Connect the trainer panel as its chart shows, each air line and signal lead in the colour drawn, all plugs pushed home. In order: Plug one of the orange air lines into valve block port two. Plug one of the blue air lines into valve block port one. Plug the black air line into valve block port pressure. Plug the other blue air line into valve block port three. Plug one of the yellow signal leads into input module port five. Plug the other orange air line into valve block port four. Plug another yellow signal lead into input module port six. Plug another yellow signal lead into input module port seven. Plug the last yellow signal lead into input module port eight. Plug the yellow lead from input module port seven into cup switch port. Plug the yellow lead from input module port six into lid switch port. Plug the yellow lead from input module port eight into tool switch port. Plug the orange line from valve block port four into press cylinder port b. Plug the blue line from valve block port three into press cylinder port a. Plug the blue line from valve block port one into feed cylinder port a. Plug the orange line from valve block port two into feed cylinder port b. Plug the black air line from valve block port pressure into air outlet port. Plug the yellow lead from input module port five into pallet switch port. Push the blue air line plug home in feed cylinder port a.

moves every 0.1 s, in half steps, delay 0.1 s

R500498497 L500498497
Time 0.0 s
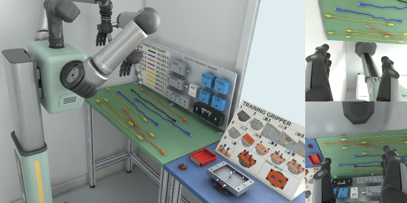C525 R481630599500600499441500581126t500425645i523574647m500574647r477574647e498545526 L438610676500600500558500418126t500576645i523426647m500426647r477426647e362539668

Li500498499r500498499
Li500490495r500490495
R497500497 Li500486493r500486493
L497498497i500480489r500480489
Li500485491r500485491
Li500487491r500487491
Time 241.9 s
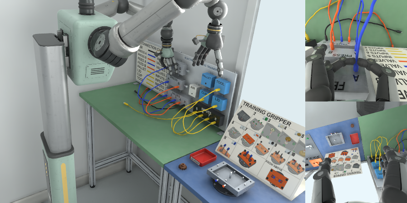C525 R565591541499600500451500587126t500425645i523574647m500574647r477574647e527514478 L532645689507600505442500581002t500512628i523422645m500492631r477423646e457551684

L503496500t500504501i500484491m500496498r500483490
L499492498t500507501i500479486m500490499r500482489
L495478496t500508501i500485488m500489499r500485489
L488464494t500507501i500492493
L478454487t500503500i500497497m500497500r500495495
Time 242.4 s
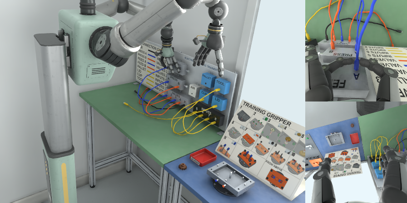C525 R566592542499600500451500587126t500425645i523574647m500574647r477574647e527514478 L532643688507600505442500581018t500519629i523400632m500483630r477401632e454548685

L466452478500498500500i500496496r500497498
L447464465t500499500i500496496e461476514
L431478459498498501500e451482518
L424490481498496501500e444482518
L424498511497494500500e435486520
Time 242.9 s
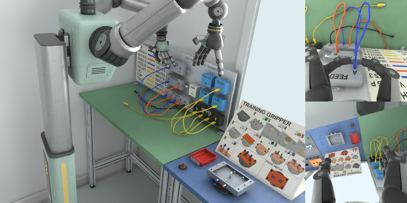C525 R565592541499600500451500587126t500425645i523574647m500574647r477574647e527514478 L517633681508600506440500580021t500520629i523402633m500481630r477397629e441542690

L429504545497492500500
L432512569496490501500i500496496
L438526578497490500500
L445542570497492500500
L452564557498492501500
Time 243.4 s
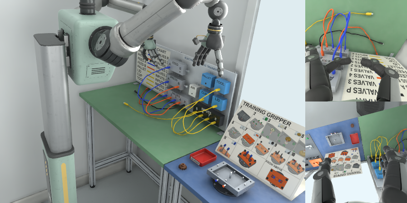C525 R565592541499600500451500587126t500425645i523574647m500574647r477574647e527514478 L501638696508600504434503575021t500520629i523402633m500481630r477397629e422547696

L461580548500490500500i500496496
L466590542499490498500
L468592538499492498500
L467594539499492498500e489560508
L465594540500490497500i500496496e488560507
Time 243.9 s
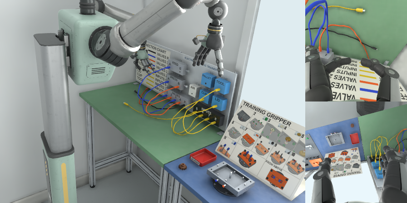C525 R565592541499600500451500587126t500425645i523574647m500574647r477574647e527514478 L491662710508600502428504569021t500520629i523402634m500481630r477397629e417561699

L464592539499490496500
L469590540498492497500
L477586539499492498500
L489578540499492498500i500496497
L514564539500494497500
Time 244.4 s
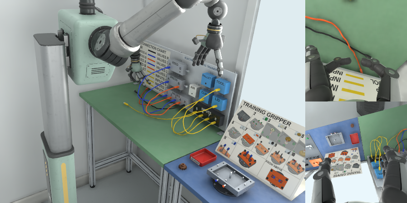C525 R565591542499600500451500587126t500425645i523574647m500574647r477574647e527514478 L483689723509600501422507562021t500520629i523403634m500481630r477397629e419574699

L538546542
L551534542502498499500i500496496
L553528538
L539520526i500496497
L525510517i500498498
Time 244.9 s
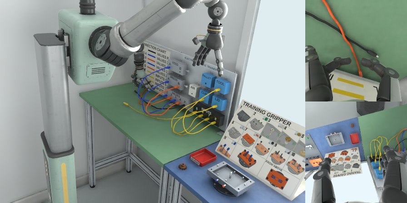C525 R565592542499600500451500587126t500425645i523574647m500574647r477574647e527514478 L494699733510600501421507560021t500520629i523401632m500481630r477397629e438584694

L510502507i500497497
hold
hold
hold
L500518503500494500500t500499500m500501501
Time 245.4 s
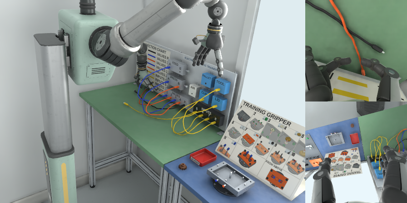C525 R565591541499600500451500587126t500425645i523574647m500574647r477574647e527514478 L496701735510599501421507560021t500520629i523398629m500481630r477397629e441585693

L501538504500488500500m500502500
L501540502500490500500t500496498i500503503m500506498r500502502
L500532503500494500500t500499500i500500501m500501500r500501500
L497526500
L496518498i500499499r500498498
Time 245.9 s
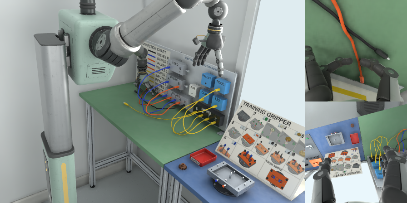C525 R565592542499600500451500587126t500425645i523574647m500574647r477574647e527514478 L497710736509600501416507555015t500518628i523398630m500485630r477399631e447595688

L498508497r500498498
hold
Lt500502502i500498498r500496496
Lt500503502r500497498
Lt500501502m500501500r500496496
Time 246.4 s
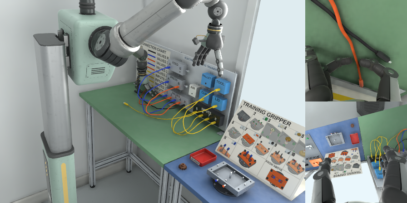C525 R565592541499600500451500587126t500425645i523574647m500574647r477574647e527514478 L497711736509600502416507554016t500517627i523399631m500483630r477401632e447596687

Lt500497502m500505500r500497497
Li500498498
Lm500505500
Lt500497501m500505500
Lm500505500
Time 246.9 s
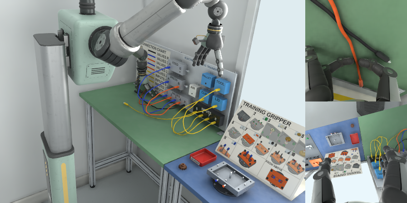C525 R565592541499600500451500587126t500425645i523574647m500574647r477574647e527514478 L496711736509600502416507554008t500514627i523399631m500489630r477398629e447596687

Lt500498501m500505500
Lt500497501m500505500
hold
Lt500497501m500505500
Lt500501501m500502500
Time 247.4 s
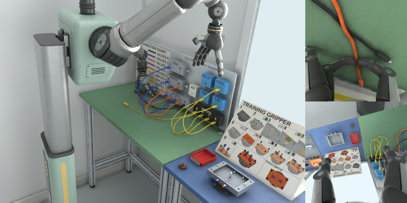C525 R565592541499600500451500587126t500425645i523574647m500574647r477574647e527514478 L497711736510600502416507554002t500512628i523399631m500493631r477398629e447596687

Lt500495498i500499499m500510494r500502502
Lt500489494i500502502m500519487r500506505
Lt500484490i500505504m500525480
Li500507505m500524481r500506505
Li500507505r500506505
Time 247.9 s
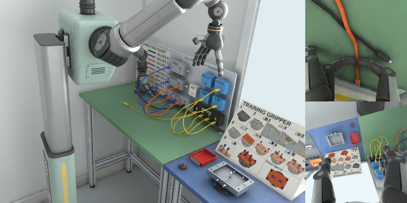C525 R565592541499600500451500587126t500425645i523574647m500574647r477574647e527514478 L497711736510600502416507554000t500512628i523403634m500494630r477403633e447596687

Li500507505r500507505
Li500507504m500524481r500507505
L496502495i500507504r500507504
L493500490i500507504r500507504
L489498485501498502500i500507504
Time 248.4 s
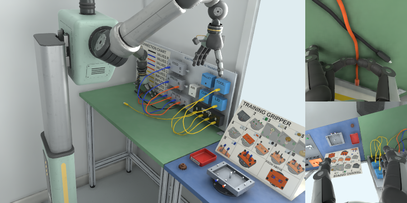C525 R565592541499600500451500587126t500425645i523574647m500574647r477574647e527514478 L497711736510599501416508554000t500511628i523408637m500494630r477411640e446595688

L480492475501496502500t500484490i500507504r500507504
L470484462501494502500i500507504
L461476457501486502500i500507504m500525480r500505503
L457472455500480500500i500507503r500503501
L452472451500472500500i500506503
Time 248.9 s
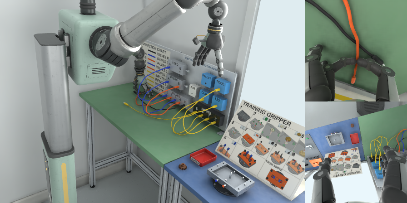C525 R565591542499600500451500587126t500425645i523574647m500574647r477574647e527514478 L490707728510600503412507546000t500511629i523417642m500494631r477418644e430587695

L450472452500466500500t500484489i500505502r500502500
L447478457500460500500r500502501
L447486464500454500500m500526479r500502501
L447492472498452501500
L447496479498450501500
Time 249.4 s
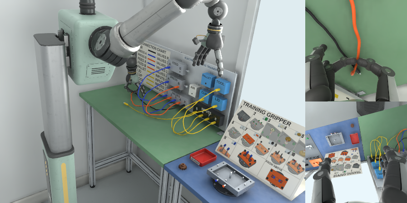C525 R565592541499600500451500587126t500425645i523574647m500574647r477574647e527514478 L475702716507599507400507506000t500511629i523423645m500494631r477422645e412584698

L448502483500448500500
L451504487500448500500e470494500
L454508494498452501500
L460512499500458500500
L472522498500472500500t500483488
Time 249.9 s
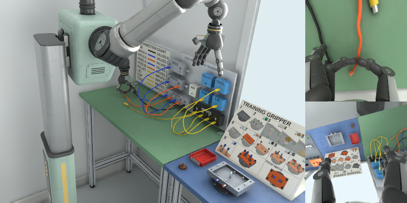C525 R565592541499600500451500587126t500425645i523574647m500574647r477574647e527514478 L463704715504600509407507464000t500511629i523423645m500494631r477422645e403583698

L484528499500484500500
L492524499500492500500
L496516498
L496508498
Li500501501
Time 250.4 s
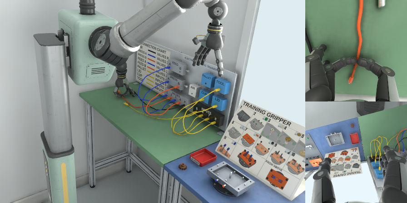C525 R565592541499600500451500587126t500425645i523574647m500574647r477574647e527514478 L459709715504599509412508453000t500511629i523421644m500494631r477422645e403586698

hold
L500504500
hold
Lt500489492i500495498m500518486r500495498
Lt500500497i500484491m500502495r500489494
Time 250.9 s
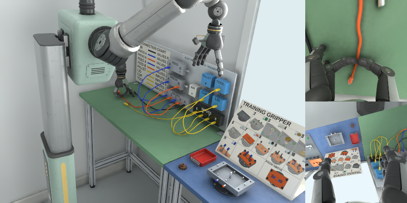C525 R565592541499600500451500587126t500425645i523574647m500574647r477574647e527514478 L459709715505599510412509453000t500511629i523421644m500494631r477422645e403586698

Lt500508500i500483491m500489499r500482489
Lt500509500i500483489m500487499r500484490
Lt500509501i500489491m500488501r500486489
Lt500504501i500494495m500494501r500492493
Li500496497m500499500
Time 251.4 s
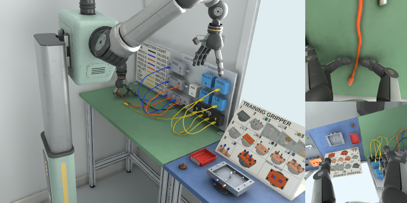C525 R565592542499600500451500587126t500425645i523574647m500574647r477574647e527514478 L460710715503600509412507454019t500519629i523400632m500482630r477401632e404586698

hold
Li500498498
hold
L499494498
L499486498i500498498
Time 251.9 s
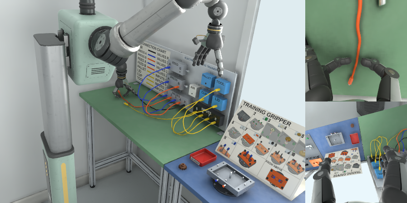C525 R565592542499600500451500587126t500425645i523574647m500574647r477574647e527514478 L459710715503600509412507454020t500520629i523399631m500482630r477398629e404586698

L499470498
L497456502
L490458517500506500500
L483468535500512500500
L476484552500518500500
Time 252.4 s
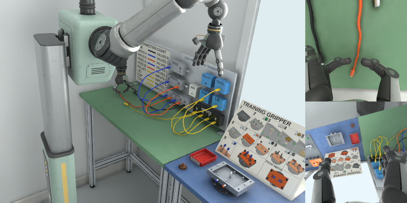C525 R565592541499600500451500587126t500425645i523574647m500574647r477574647e527514478 L458701718503600509410507456020t500520629i523399631m500482630r477398629e399582698

L473494562500522500500
L478498551500518500500
L486500532500512500500
L495498514
hold
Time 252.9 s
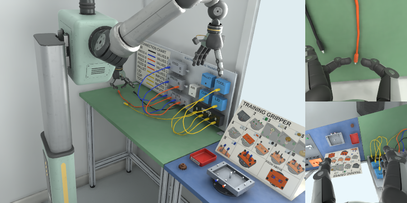C525 R565592542499600500451500587126t500425645i523574647m500574647r477574647e527514478 L453701731504600508405507471020t500520629i523399631m500482630r477398629e398582698

hold
L498498497
hold
hold
hold
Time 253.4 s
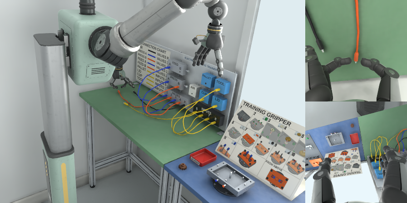C525 R565592542499600500451500587126t500425645i523574647m500574647r477574647e527514478 L453701731505600508405507470020t500520629i523399631m500482630r477398629e398581698

L500498497
hold
L499498496
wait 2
L500512500
L501526502e523508501
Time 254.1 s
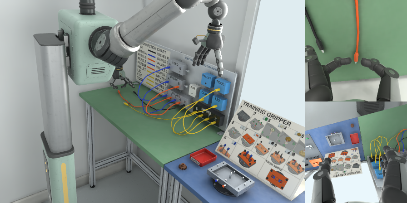C525 R565592542499600500451500587126t500425645i523574647m500574647r477574647e527514478 L453701731505600508405507470020t500520629i523399631m500482630r477398629e398582698

L500532500
L503532500
L499528498
L499520498
L498514497
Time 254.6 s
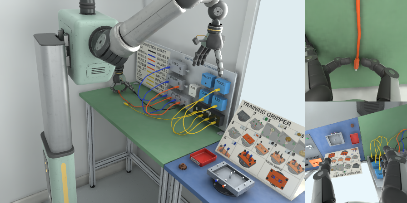C525 R565592542499600500451500587126t500425645i523574647m500574647r477574647e527513478 L454710731504600508405507470020t500520629i523399631m500482630r477398629e403586698

L499510498
L500508497i500498498
hold
Li500498498
Lt500502502
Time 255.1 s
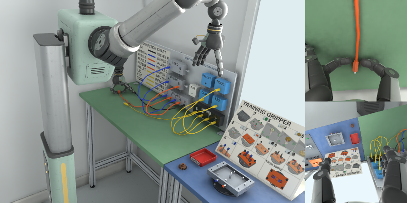C525 R565592541499600500451500587126t500425645i523574647m500574647r477574647e527513478 L453711731504600508405507470019t500519627i523399630m500482630r477398629e404586698

Li500497498
Lt500502503
Li500497497
Lt500501503i500499499m500501501
Lt500497502i500501501m500505500
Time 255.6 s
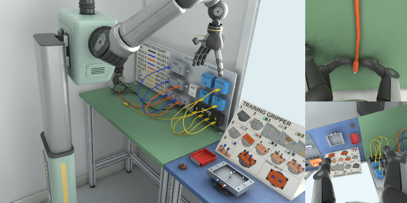C525 R565592541499600500451500587126t500425645i523574647m500574647r477574647e527513478 L453711731504600508405506470019t500519627i523396628m500482630r477398629e404586698

hold
Lm500505500
Lt500497501m500505500
Lm500505500
Lm500505500
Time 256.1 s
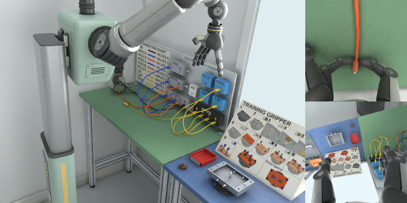C525 R565592541499600500451500587126t500425645i523574647m500574647r477574647e527513478 L453711731504600508405506470010t500516627i523397629m500488630r477398629e404586698

Lt500498502m500504501
Lt500499500i500501501m500504498r500500501
Lt500493497i500505504m500512492r500502502
Lt500488493i500506505m500520485r500506505
Lt500485492m500523483r500506505
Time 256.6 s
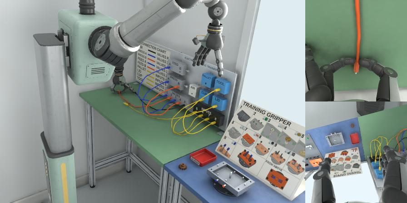C525 R565592541499600500451500587126t500425645i523574647m500574647r477574647e527514478 L454711731505600508405507470003t500514626i523397629m500493629r477400631e404586698

Lr500506505
Lr500506505
Lr500507505
Lm500523484r500507504
L499500498t500486493i500506505r500507504
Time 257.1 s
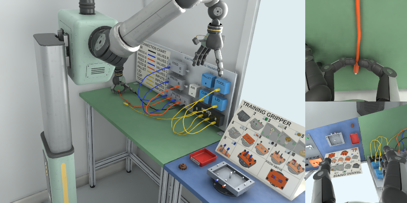C525 R565592541499600500451500587126t500425645i523574647m500574647r477574647e527513478 L454711731506599508405508470002t500513626i523398629m500493629r477408638e403586697

L499486498r500507504
L498470497
L499460498i500506505m500522484r500507504
L498458497t500490495i500506505m500518488r500507504
L498472497t500493498i500507505m500513493r500507503
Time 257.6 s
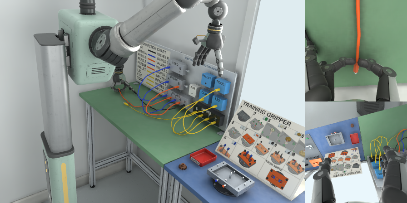C525 R565592542499600500451500587126t500425645i523574647m500574647r477574647e527513478 L454705731505600508405507470002t500512627i523405635m500493630r477417643e400583698

Lt500494497i500507505r500505502
Lt500493497r500503501
Li500505503
Li500502501
hold
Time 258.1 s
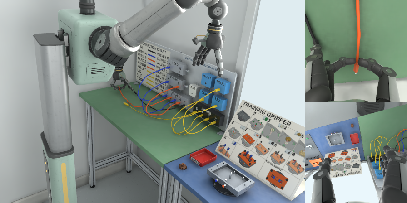C525 R565592542499600500451500587126t500425645i523574647m500574647r477574647e527513478 L454703731505600508405507470003t500513628i523414642m500492631r477423645e400582698

L499496488500502500500i500501501
L500496473500506500500
L503494450500510500500
L505490425500514500500i500498498
L506488406501518502500
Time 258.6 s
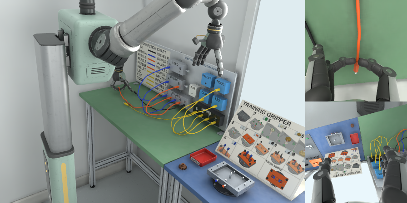C525 R565591542499600500451500587126t500425645i523574647m500574647r477574647e527513478 L454702724505600508403507476003t500513628i523414642m500492631r477423645e396581697

L508490395501520502500e493492500
L508490393498520501500e501492502
L511488393498520501500
L513490392498520501500
L517490391500522500500
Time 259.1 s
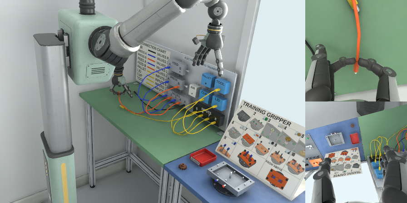C525 R565592541499600500451500587126t500425645i523574647m500574647r477574647e527513478 L457700695505600507400506495003t500513628i523417643m500492631r477423645e396581697

L518490393501522502500
L527492394500522503500
L537490401498522501500e576516502
L547488411498520501500
L558478423501520502500
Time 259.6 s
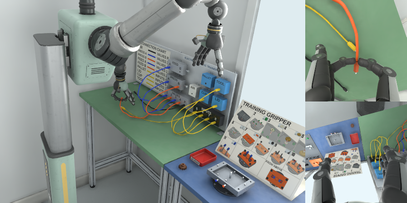C525 R565592541499600500451500587126t500425645i523574647m500574647r477574647e527513478 L465698667506600506401505515003t500513628i523417643m500492631r477423645e412585698

L568468438501522502500
L571454448498522501500
L568442451498520501500
L563432451501520502500
L563426451501522502500e592454477
